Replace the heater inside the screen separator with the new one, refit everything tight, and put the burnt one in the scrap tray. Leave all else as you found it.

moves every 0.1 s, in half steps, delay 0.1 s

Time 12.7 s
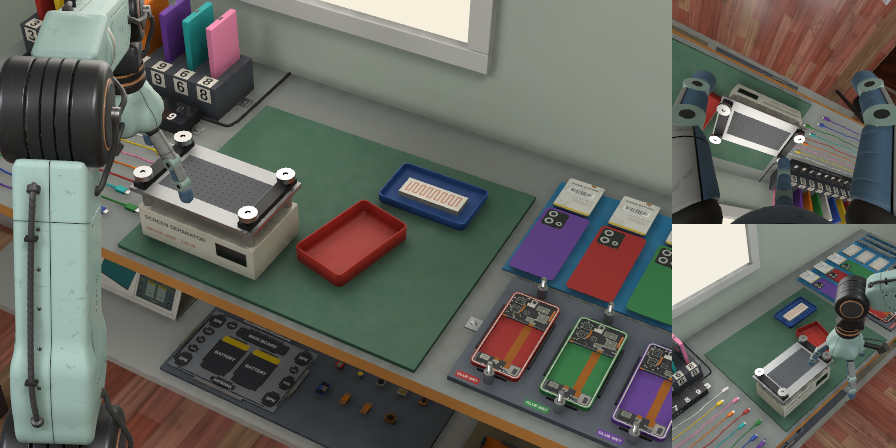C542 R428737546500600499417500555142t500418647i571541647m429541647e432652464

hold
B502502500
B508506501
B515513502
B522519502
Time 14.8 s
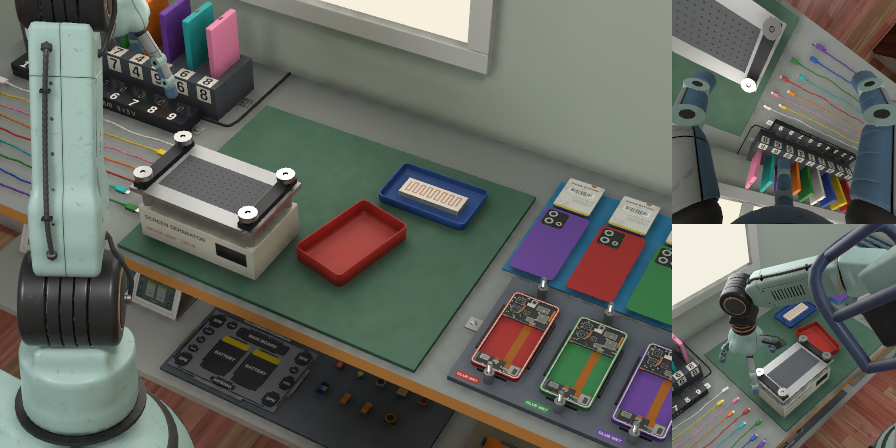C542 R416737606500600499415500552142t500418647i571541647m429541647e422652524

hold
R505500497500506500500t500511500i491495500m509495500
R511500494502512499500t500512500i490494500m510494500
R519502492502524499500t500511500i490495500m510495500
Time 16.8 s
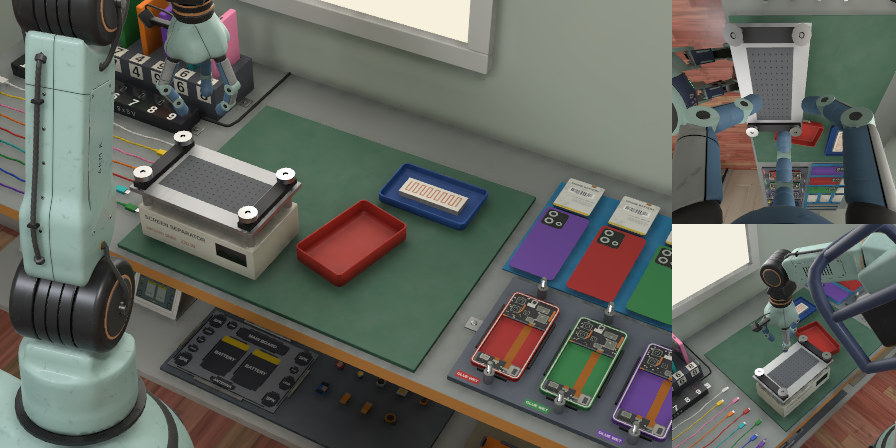C542 R448740592499600500594501535043t500468647i524514647m476514647e427649513

R539504483500582500500t500505499i494496498m506496498
R537502484500580500500t500517494i484491491m516491491
R536502483500580500500t500494503i514508506m486508506
R536504483500580500500t500494503
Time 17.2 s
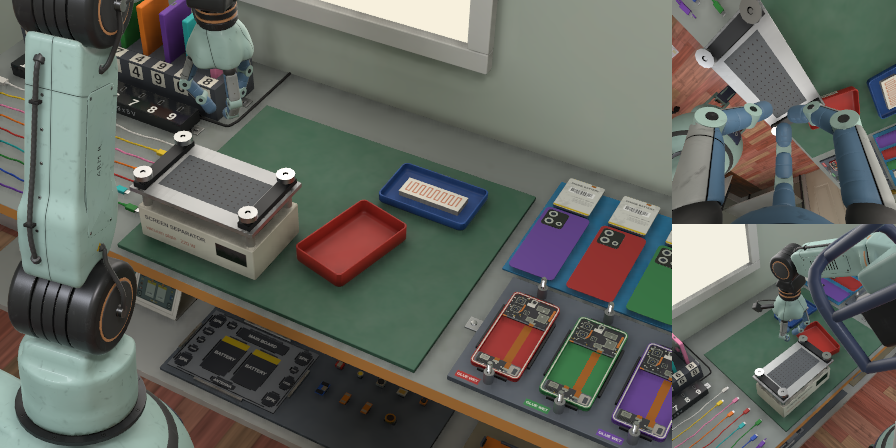C542 R456741588499600500596501473011t500481642i510505640m490505640e428648512

R536504483499580498500
R536504483499582498500
R538504482500582500500
R536504483500580500500
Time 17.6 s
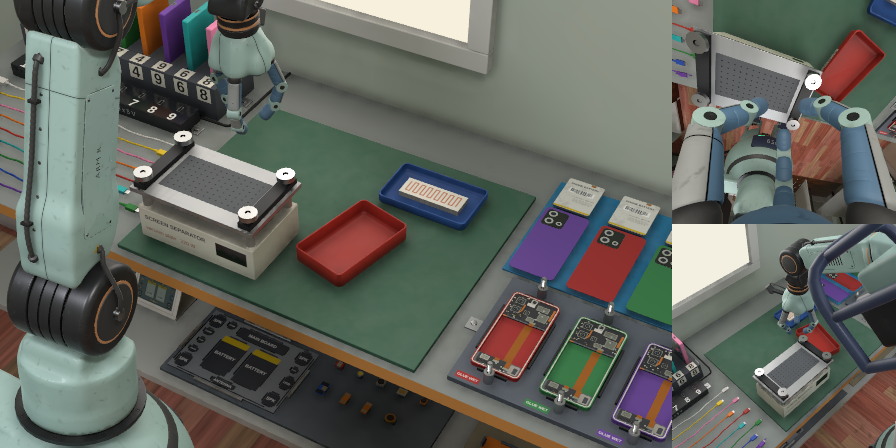C542 R464742584499600500563500422039t500472647i523513646m477513646e429648512

R536506483500582500500
R535510485500580500500
R533516486500576500500
R527526487499570498500
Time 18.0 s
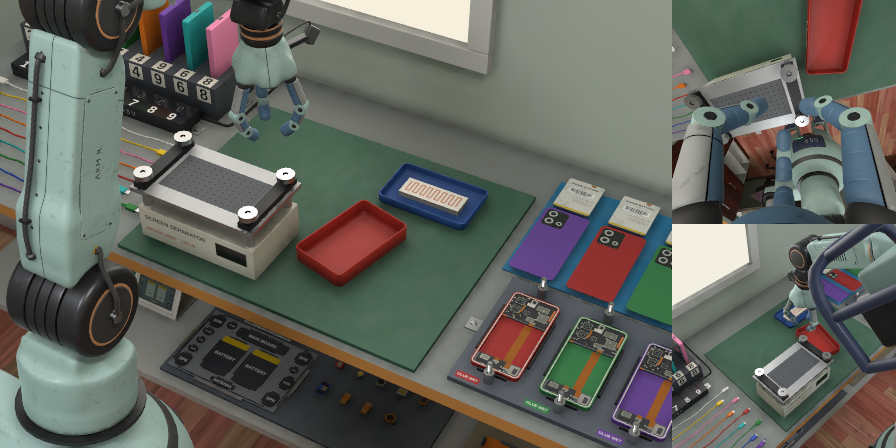C542 R472744581499600500507500400039t500472647i524514646m476513646e430649513

R519530489499562498500
R512530493500550500500
R507528496500538500500
R503522501502524499500
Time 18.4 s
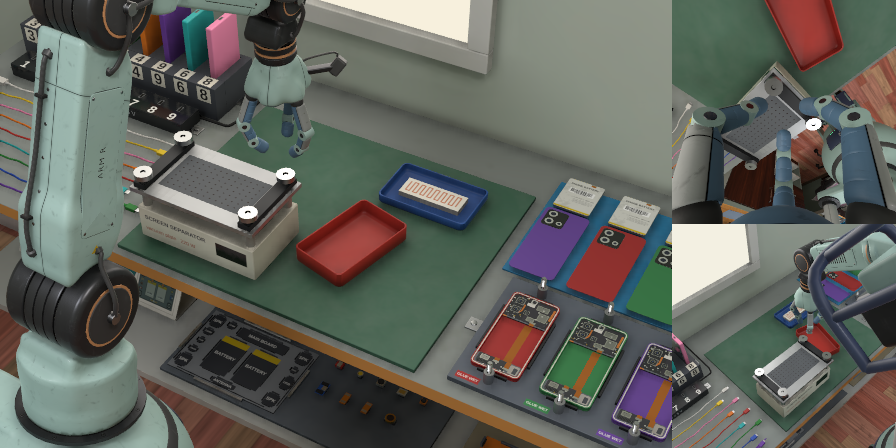C542 R475751579500600500468500405039t500472647i524514646m476513646e432650515

R500514500502514499500
hold
hold
hold
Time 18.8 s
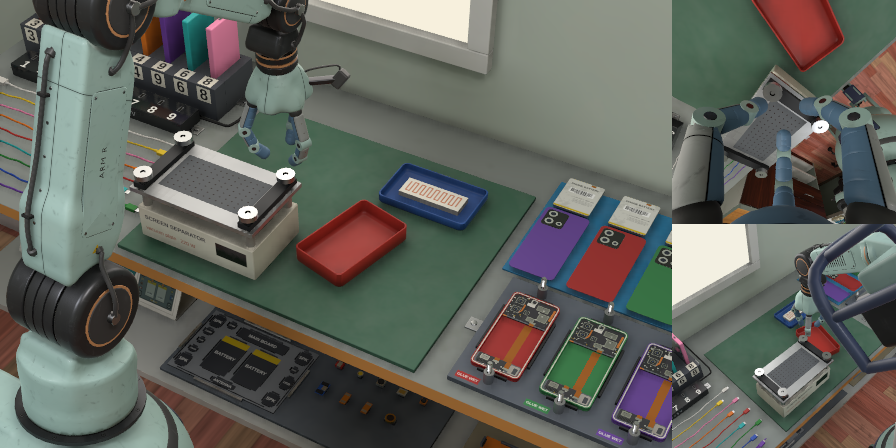C542 R475752579500600501462501408039t500472647i524514646m476513646e433650515

R500512504
R500524512498498501500
R500536516
R501542518500498500500
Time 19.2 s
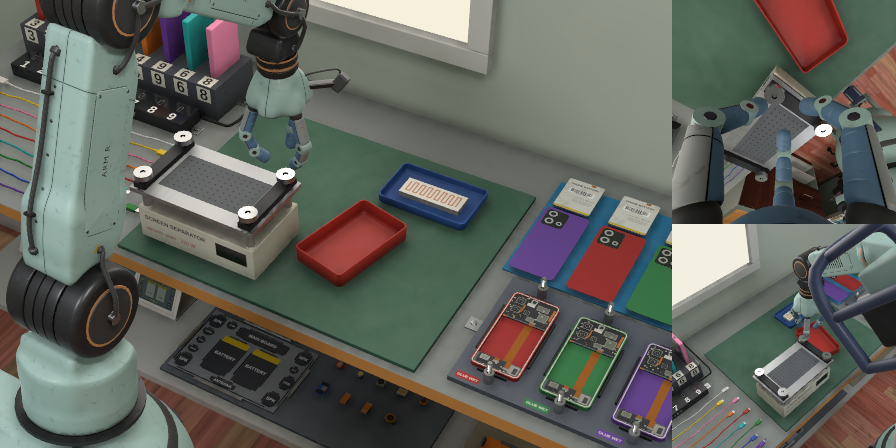C542 R475757581500600500463500407039t500472647i524514646m476513646e435651519

R499544514
R500542512500498500500
R501536506
R501526502
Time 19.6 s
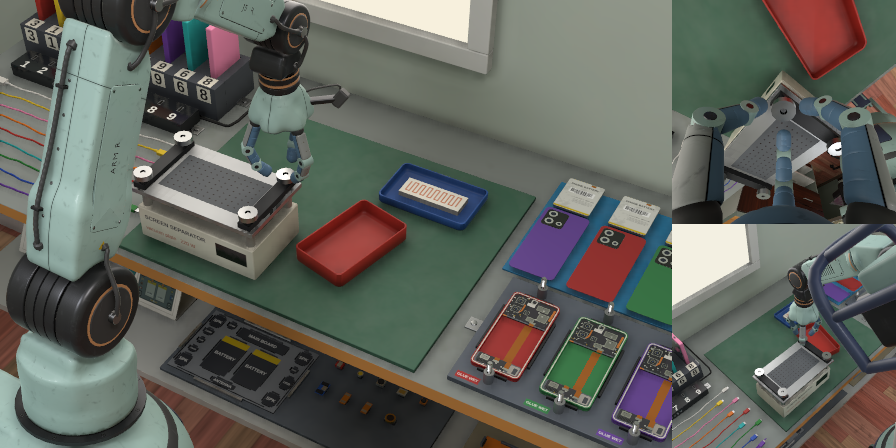C542 R475766584499600499464499407039t500472647i524514646m476513646e438654524

R500512500
hold
hold
R500500500502498499500t500505500i496498500m504498500
hold
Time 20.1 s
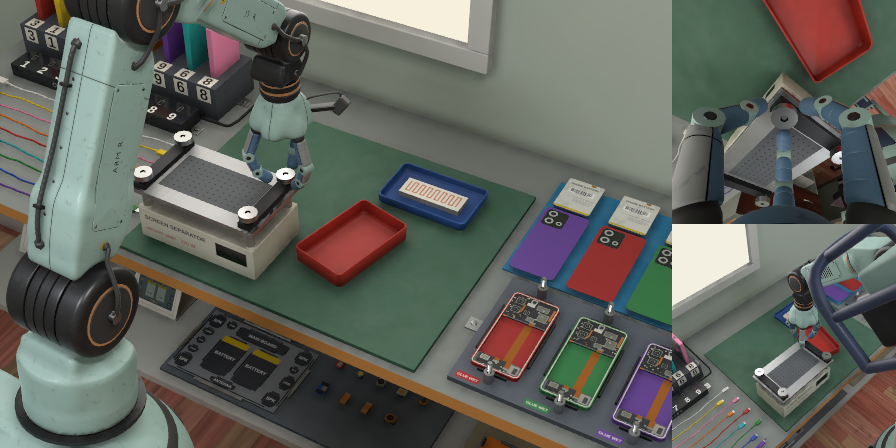C542 R475768584500600500464500407039t500472647i524514646m476513646e438655525

R500500500500496500500t500505500i496498500
R500500500500494500500t500505500i496498500m504498500
R500500500499488498500t500505500i496498500m504498500
R500500500499480498500t500505500i496498500m504498500
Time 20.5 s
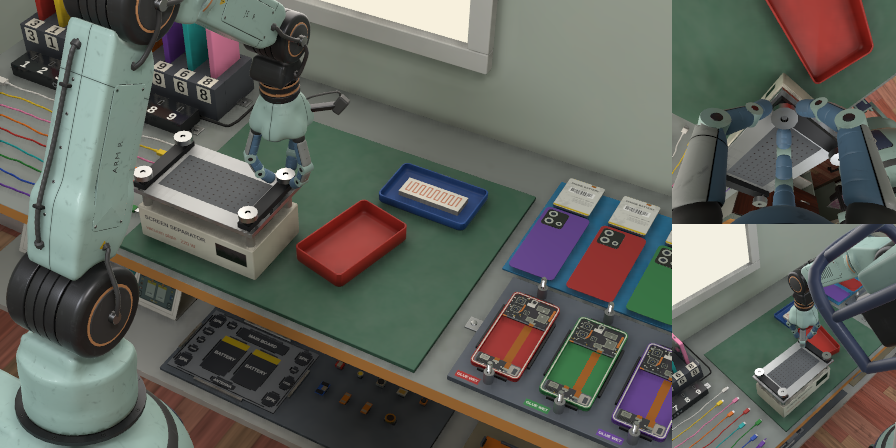C542 R475768584500600500468500405028t500478647i519511646m481511646e438654525

R500500500500468500500t500501500i498499500m499500500
R500500500500456500500t500510496i488492494m512493494
R500500500500444500500t500519490i478485486m524487486
R500500500500432500500i478485485m525487485
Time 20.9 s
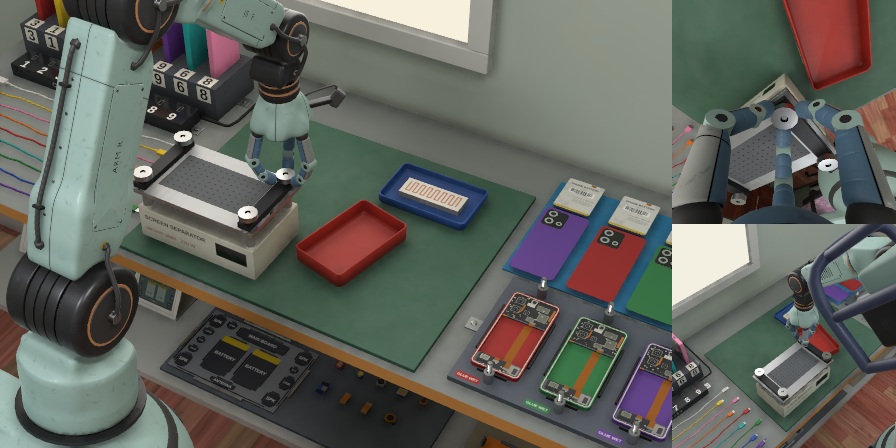C542 R475768584500600500495500400024t500481647i517511647m482510646e438654524

R501500502500416500500t500518490m523488486
R501498502500404500500i480485486
R500498500500400500500t500519490i479483485m524487485
R500498500499396498500t500521488i476482482m527485482
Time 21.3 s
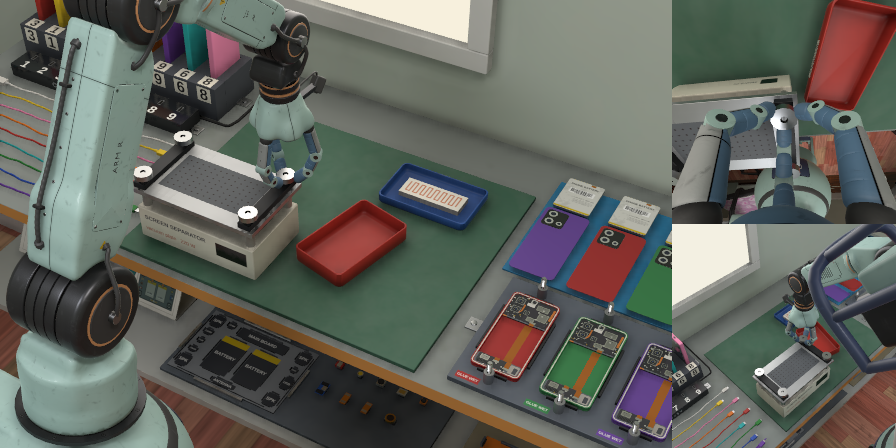C542 R475768584500600500558500418022t500482646i515511646m483510646e438654524

R500498500499398498500t500524486i474480479m529484479
R501498502500398500500t500525485i472480478m530483478
R501498502500396500500
R500498500500398500500i473479479
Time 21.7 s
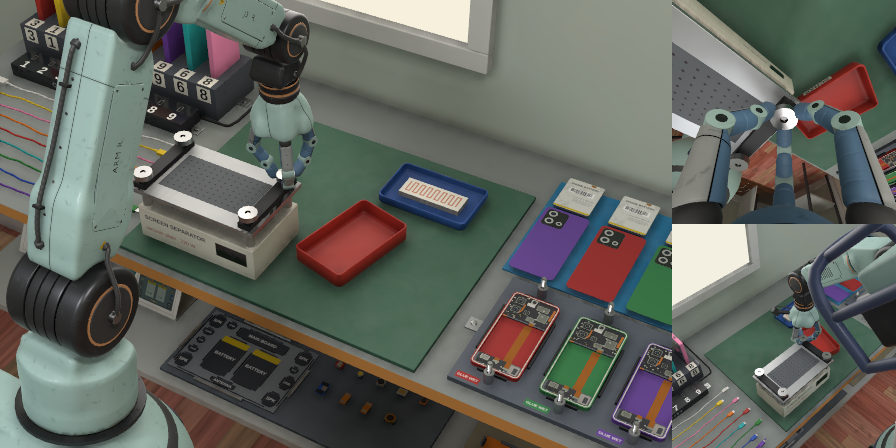C542 R475768584500600500598500482022t500482646i515511646m483510646e438655525

R500498500500396500500
R501498502499396498500
R501498502499398498500
R501498502500396500500
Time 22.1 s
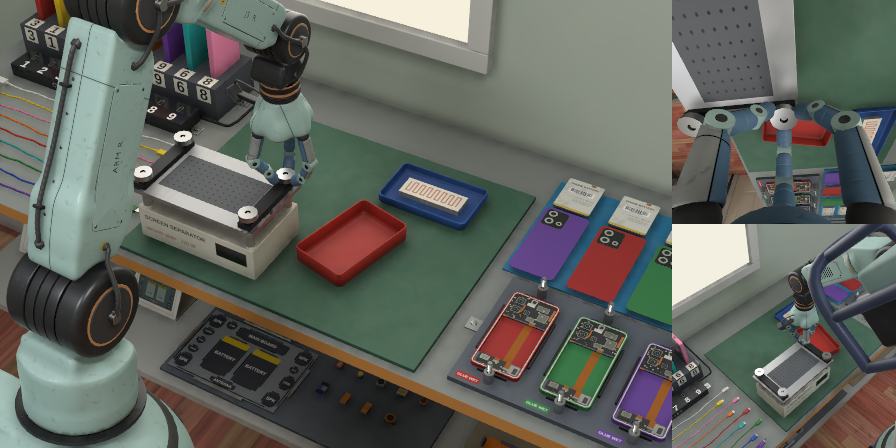C542 R475768584500600500582500557022t500481646i515511646m483510646e438655525

R501498502500398500500
R500498500500398500500
R500498500499396498500
R500498500499396498500
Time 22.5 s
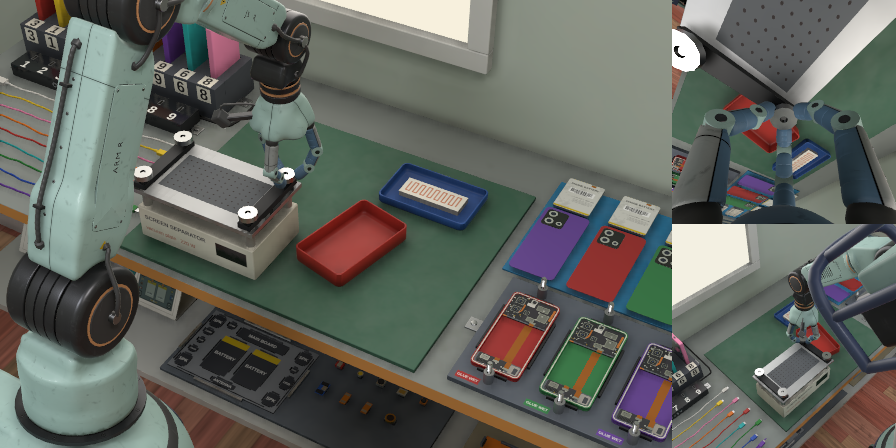C542 R475768584499600500518500598022t500481646i516511646m484510646e438655525

R500498500500396500500
R501498502500396500500i473478479m529483479
R500498500500398500500
R500498500499396498500
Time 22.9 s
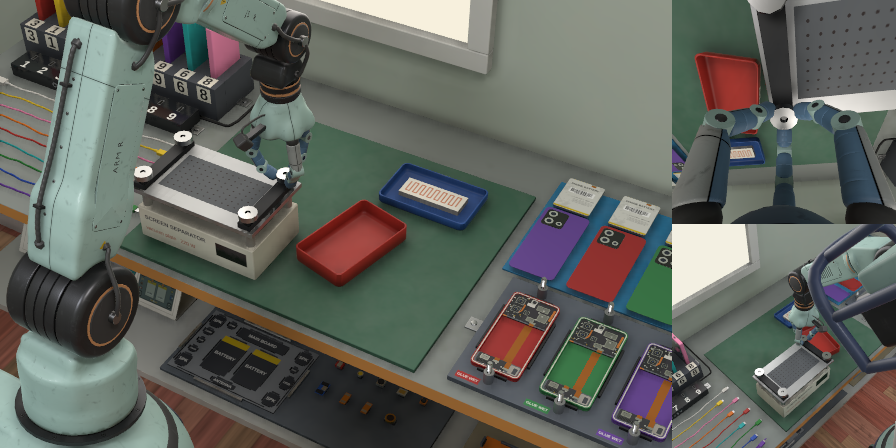C542 R475768584500600500443500582022t500481646i516510646m484510646e438655525

R500498500499398498500
R500498500500398500500
R500498500500396500500
R500498500500398500500
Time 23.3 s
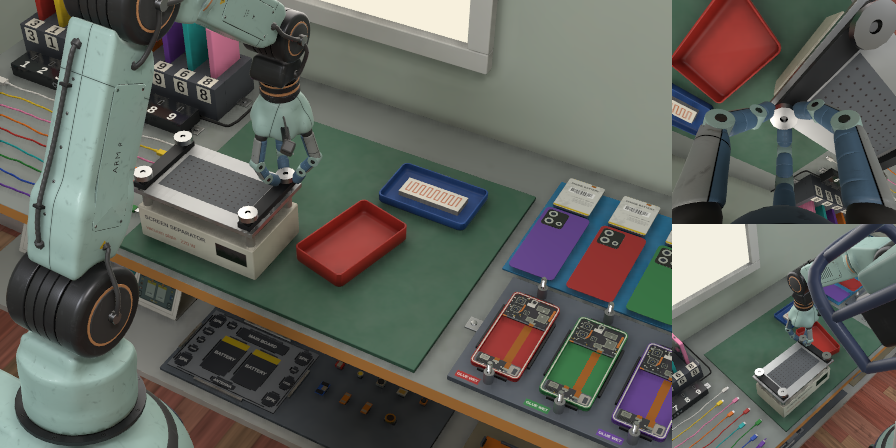C542 R475768584500600500402500519022t500481646i516510646m484510646e438655525

R500498500500396500500
R500498500500400500500
R500498500501414497500
R500498500501430497500
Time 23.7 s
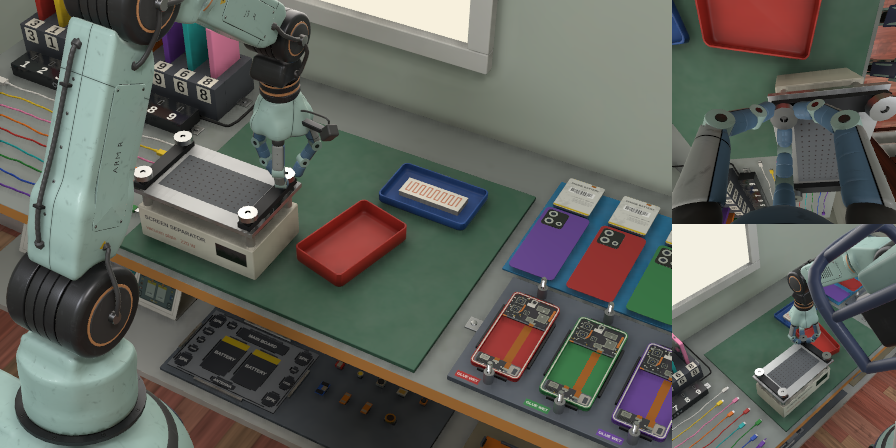C542 R475768584500600499416500446022t500481646i516510646m484510646e438654525

R501498502500460500500t500523487i475479480m525483482
Rt500518491i481482486m519487488
Rt500519490i480482485m521486486
Rt500522488i477480482m524484483
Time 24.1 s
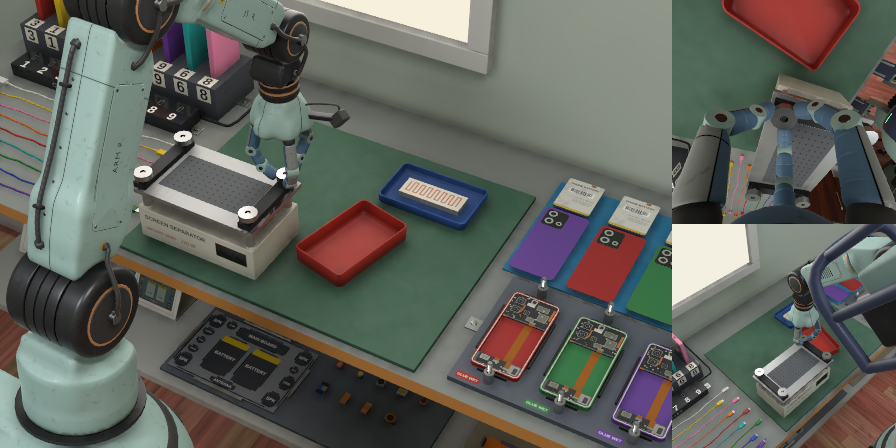C542 R475768584500600500432500427022t500481646i517510646m484510646e438655525

Rt500518491i480485487m520487488
Rt500506498i493494497m507495497
R501498502500506500500t500499500i501500500m499500500
R501498502500530500500t500497500i503501500m497501500
R500500500500558500500t500495500i504502500m496502500
